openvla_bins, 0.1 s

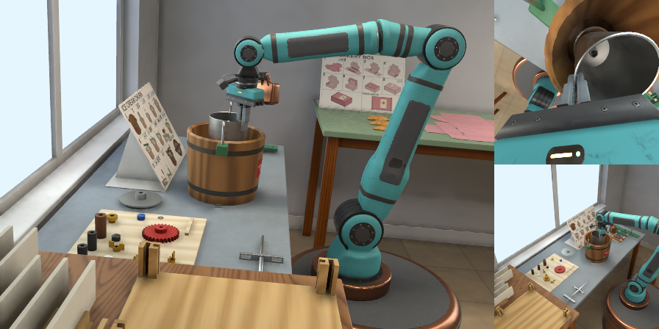R -14 -115 1665, -8 95 32, -75 -27 60, 4. Base. Camera 645, 8 -95 -31

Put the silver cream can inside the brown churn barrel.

127 130 129 127 127 129 0 128 128 128
